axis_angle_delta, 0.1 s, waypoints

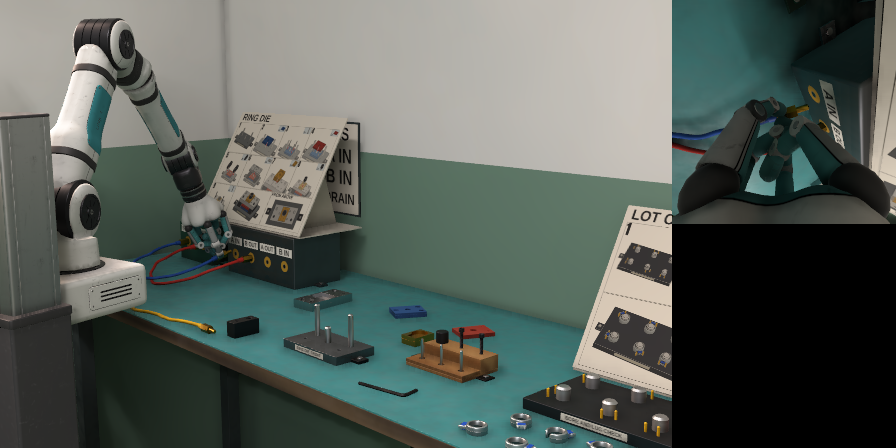R 613 142 62, 34 -12 -93, -5 -99 11, 2, tips 0 -9 145, -22 7 85, -4 -1 131, -6 12 144, 14 6 110. Base. Camera -1005 -1432 531, 79 59 -18, 60 -80 -1

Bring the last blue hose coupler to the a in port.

position: 0.3 0.0 -0.2; rotation: 0.21 -0.23 -0.95 0.3; gripper: 0.0; thumb: 0.0 1.1 -0.7; index: 0.2 0.0 0.8; middle: 0.0 -0.1 -0.1; ring: 0.7 -1.4 -1.0; little: 0.6 0.1 -1.4
base: 0.0 0.0 0.0
